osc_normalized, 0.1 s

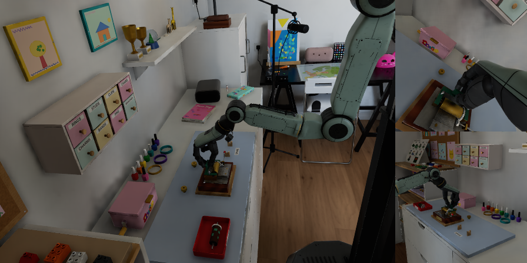R 596 -85 960, 2 0 -100, 98 -21 2, 6, tips 19 44 148, 31 69 150, 7 70 149, -14 51 67. Camera 500 873 1658, 11 -86 -49, -99 -5 -12

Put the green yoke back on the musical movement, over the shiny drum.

[0.004, -0.008, 0.047, 0.000, 0.000, 0.000, 0.90, 0.000, 0.000, 0.000, 0.002, 0.007, 0.001, 0.000, 0.007, 0.002, 0.000, 0.000, 0.000]
